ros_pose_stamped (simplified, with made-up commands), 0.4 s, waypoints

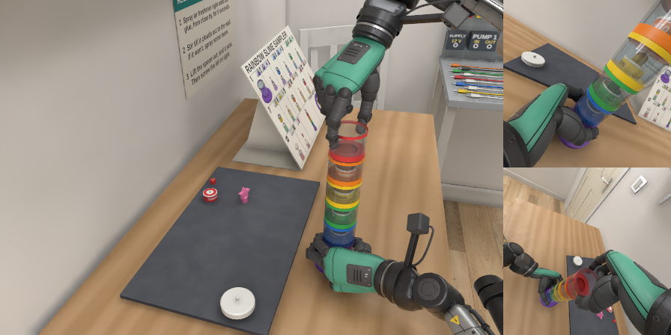R 442 -101 271, 0 -1 -100, 72 69 -1, 33, tips 14 14 124, 15 78 125, 6 45 62, -10 42 56, -22 42 51. L 445 -115 39, 9 -93 -36, -99 -10 1, 39, tips 15 -16 124, 24 -68 125, 6 -72 125, -10 -44 55, -22 -42 51. Base. Camera 536 456 558, 9 -84 -53, -100 -7 -4
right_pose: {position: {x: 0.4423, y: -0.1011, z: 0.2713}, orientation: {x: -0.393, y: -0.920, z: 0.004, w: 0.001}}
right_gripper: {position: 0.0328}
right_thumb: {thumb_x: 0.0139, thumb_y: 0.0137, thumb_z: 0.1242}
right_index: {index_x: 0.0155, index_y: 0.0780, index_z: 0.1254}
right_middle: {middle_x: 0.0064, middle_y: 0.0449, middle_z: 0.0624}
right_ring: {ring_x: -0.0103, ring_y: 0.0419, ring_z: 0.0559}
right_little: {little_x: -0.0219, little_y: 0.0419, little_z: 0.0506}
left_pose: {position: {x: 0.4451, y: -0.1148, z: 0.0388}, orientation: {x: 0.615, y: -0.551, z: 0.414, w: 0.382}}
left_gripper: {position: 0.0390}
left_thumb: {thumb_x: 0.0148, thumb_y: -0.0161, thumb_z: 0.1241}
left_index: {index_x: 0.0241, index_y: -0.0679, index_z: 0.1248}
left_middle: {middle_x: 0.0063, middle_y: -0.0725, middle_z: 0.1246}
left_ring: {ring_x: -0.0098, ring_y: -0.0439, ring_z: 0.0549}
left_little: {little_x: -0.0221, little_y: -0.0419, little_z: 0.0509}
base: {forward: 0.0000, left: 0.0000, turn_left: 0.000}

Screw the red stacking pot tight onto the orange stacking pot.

right_pose: {position: {x: 0.4429, y: -0.1007, z: 0.2698}, orientation: {x: -0.744, y: -0.668, z: 0.001, w: -0.001}}
right_gripper: {position: 0.0176}
right_thumb: {thumb_x: 0.0178, thumb_y: 0.0327, thumb_z: 0.1212}
right_index: {index_x: 0.0170, index_y: 0.0580, index_z: 0.1221}
right_middle: {middle_x: 0.0064, middle_y: 0.0450, middle_z: 0.0624}
right_ring: {ring_x: -0.0105, ring_y: 0.0421, ring_z: 0.0558}
right_little: {little_x: -0.0215, little_y: 0.0419, little_z: 0.0504}
left_pose: {position: {x: 0.4453, y: -0.1149, z: 0.0388}, orientation: {x: 0.615, y: -0.548, z: 0.416, w: 0.385}}
left_gripper: {position: 0.0246}
left_thumb: {thumb_x: 0.0166, thumb_y: -0.0512, thumb_z: 0.1140}
left_index: {index_x: 0.0214, index_y: -0.0517, index_z: 0.1195}
left_middle: {middle_x: 0.0058, middle_y: -0.0566, middle_z: 0.1194}
left_ring: {ring_x: -0.0099, ring_y: -0.0436, ring_z: 0.0550}
left_little: {little_x: -0.0218, little_y: -0.0419, little_z: 0.0510}
base: {forward: 0.0002, left: -0.0001, turn_left: 0.000}
